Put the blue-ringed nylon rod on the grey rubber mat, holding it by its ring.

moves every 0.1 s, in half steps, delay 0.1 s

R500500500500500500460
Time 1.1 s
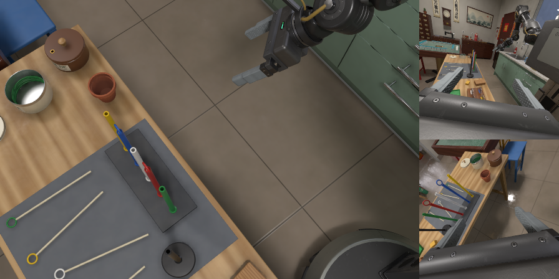C570 R514675355432573505524516596110e557563346 L553648147472507596596502528110e635658086

R491498496500496500460
R477496486502488500460
R456494477504480501460
R440490469506472500460
R429486464506466500466
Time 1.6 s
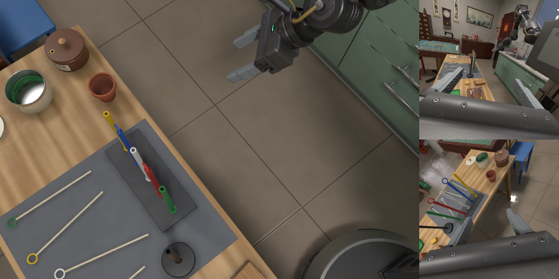C570 R508675352432573500514514598068e556563345 L553648147472507596596502528110e635658086

R426482459506464500500
R424480458506464501500
R424478458506462501500e471494476
R424480458506462501500
R422484458508462500500
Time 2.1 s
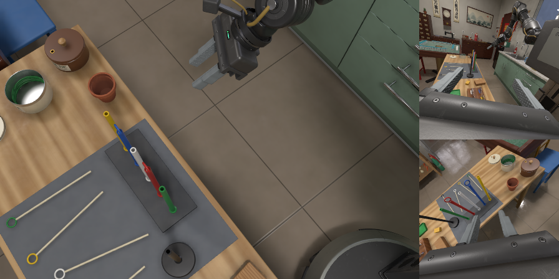C570 R489670342434573482483508598042e550561339 L553648147472507596596502528110e635658086

R422490458508462500500
R422494456506462501500
R428502457506464501500
R432512458506466501500e457534489
R443516465506472501500
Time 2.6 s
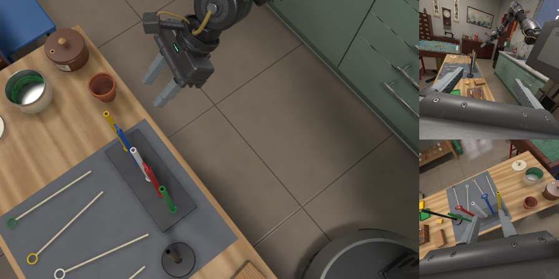C570 R470669331442575467452503588042e542564336 L553648147472507596596502528110e635658086

R457520473504478501500
R476514482502484500500
R490508491
R497500497
R500500500502500500500
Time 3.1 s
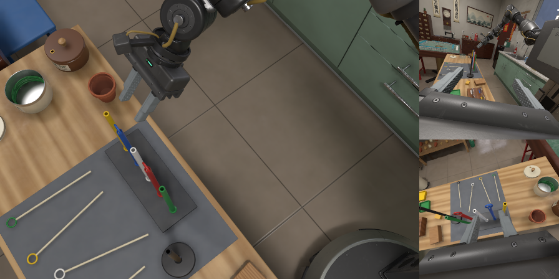C570 R462673326448575460440500580042e535571335 L553648147472507596596502528110e635658086

R500500500
R500500500500500500500
hold
R498502500
R491512494
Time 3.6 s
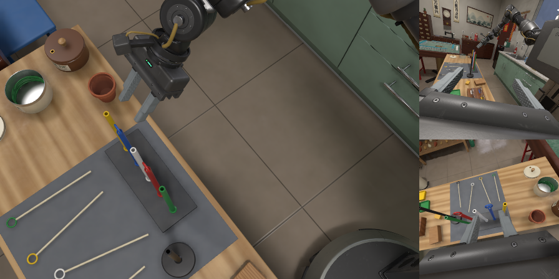C570 R462673326448575460440500580042e535571335 L553648147472507596596502528110e635658086

R485526486500498500500
R476538482
R472542481
R474536481
R482528483
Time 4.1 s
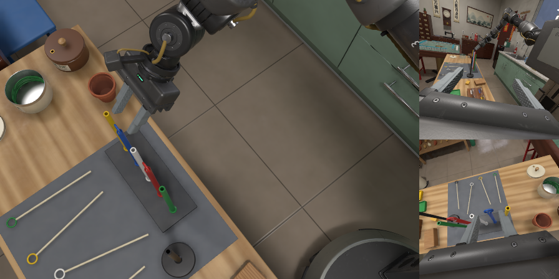C570 R457680322448575460439500579042e531578335 L553648147472507596596502528110e635658086

R488518489
R494512492
R495506495
hold
hold
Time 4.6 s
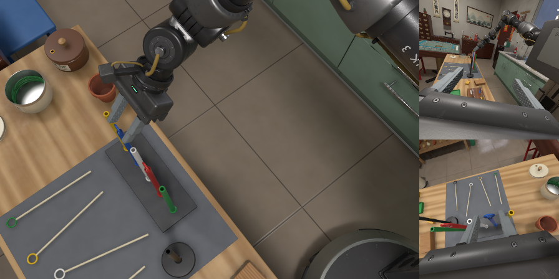C570 R454684320448575460439500579042e529582336 L553648147472507596596502528110e635658086

R500500500500500500478
hold
hold
hold
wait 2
R502482500500500500495
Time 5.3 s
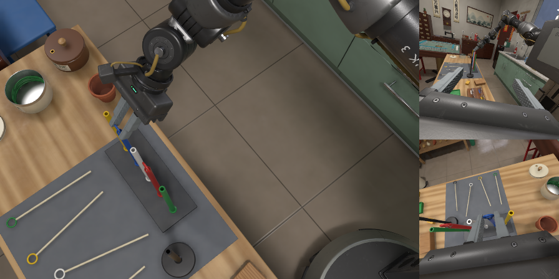C570 R454684320448575460439500579023e529582336 L553648147472507596596502528110e635658086

R502462500
R500436500e511452482
R500416498e516440477
R500398498e527430476
R500388498e535426476
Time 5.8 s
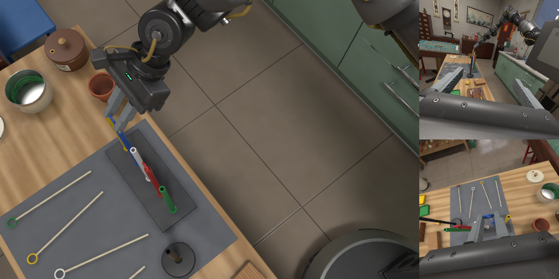C570 R454671320448575460439500579023e531574333 L553648147472507596596502528110e635658086

R500380500e539428477
R500380500e543432478
R500384500e542442482
R500390500e539450483
R500406500e532462485
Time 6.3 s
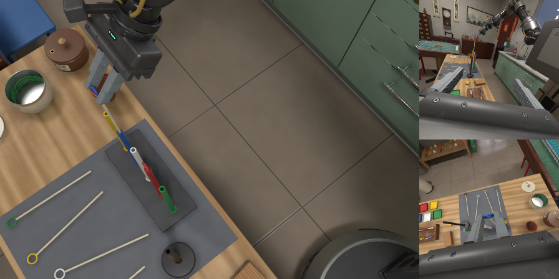C570 R454642320448575460439500579023e541556327 L553648147472507596596502528110e635658086

R500428500
R500460500
hold
hold
hold
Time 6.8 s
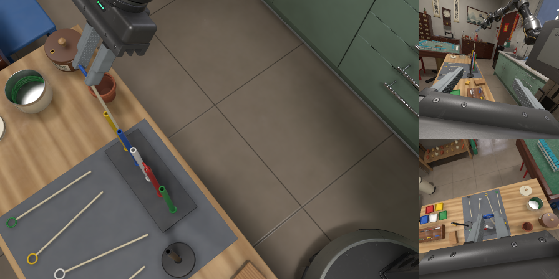C570 R455629320448575460439500579023e547550325 L553648147472507596596502528110e635658086

hold
R514488495493510496500
R528478488486522490500
R546466481477534484500e563468514
R560464474470544480500e589474532
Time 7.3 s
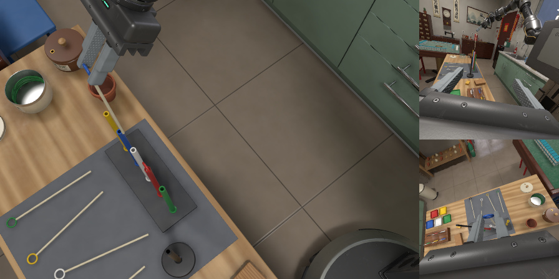C570 R458627319447575460447508585023e550548325 L552648147472507596596502528110e635658086

R573466465463554476500e609484552
R580476458458562471500e613502561
R582492452454566470500e602524571
R577514449454564470500e582548578
R566538450454564470500e551574585
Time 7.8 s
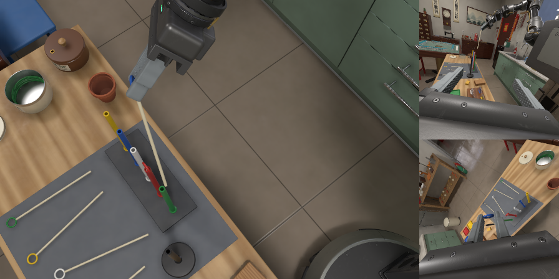C570 R476621309443573462499546589023e575547337 L553648147472507596596502528110e635658086

R553558453454564470500e522580576
R539574458453564472500e496564550
R528582464451564471500
R518590467450566471500
R513594474451566473500
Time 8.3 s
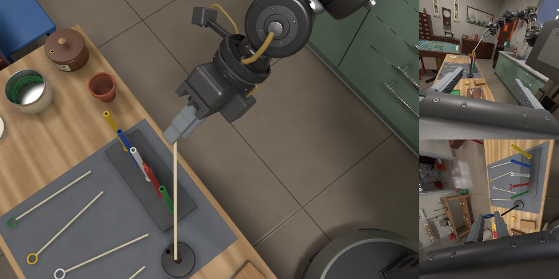C570 R487638298440572464554569549023e579563353 L553648147472507596596502528110e635658086

R508600477451564473500
R505602481449564475500
R502606482449564475500
R502608482449562475500e435564506
R507608481449562475500
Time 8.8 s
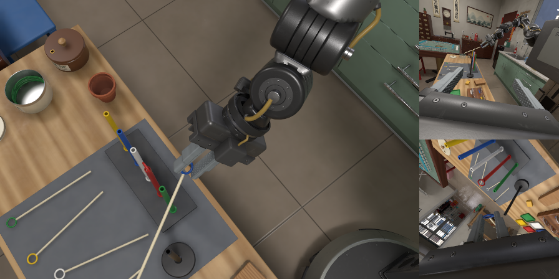C570 R489663293437570467578560480023e566578358 L553648147472507596596502528110e635658086

R511608482448562477500
R513606483448562479500
R512604484450560479500
R515602483453556480500
R517596482459546484500
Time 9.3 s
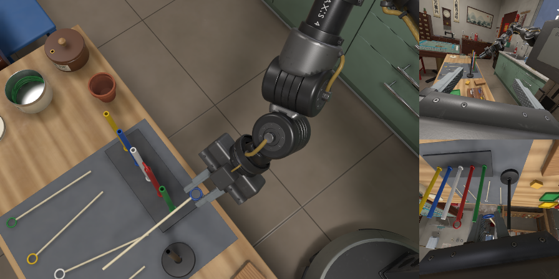C570 R491690288434569470559523423023e551598358 L553648147472507596596502528110e635658086

R519592482468536488500
R516592485478526490500
R511594488489514495500
R504598491
R500596494
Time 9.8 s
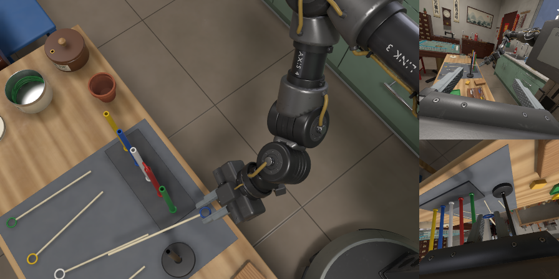C570 R494714284433568471539500408023e541620354 L553648147472507596596502528110e635658086

R499592496
R499578498
R498566500
R500548500
R500534500
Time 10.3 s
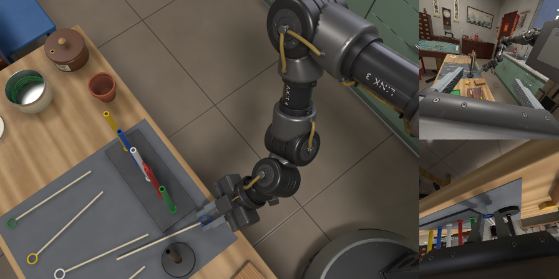C570 R494734284433568471540500408023e538639349 L553648147472507596596502528110e635658086

R500520500
R500512500
hold
hold
R500500500
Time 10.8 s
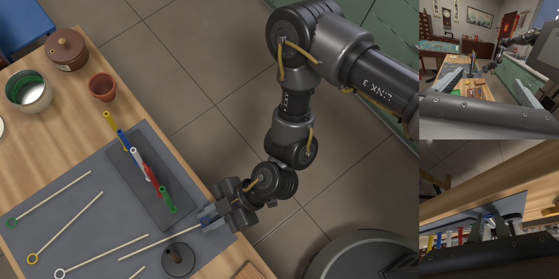C570 R494738284433568471539501408023e538643347 L553648147472507596596502528110e635658086

hold
hold
R500500500500500500510
R500500500500500500507
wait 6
R506492501
R513478505
